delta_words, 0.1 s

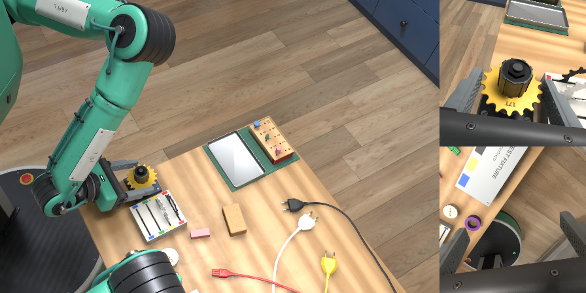R -39 744 157, 0 100 0, -25 0 -97, 110. L -113 972 547, 76 45 47, 53 0 -85, 71. Camera 1019, 6 83 55, 100 -7 0

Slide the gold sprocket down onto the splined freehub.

R right 0 tipaway 0 L down 4 tipaway 0 close 10
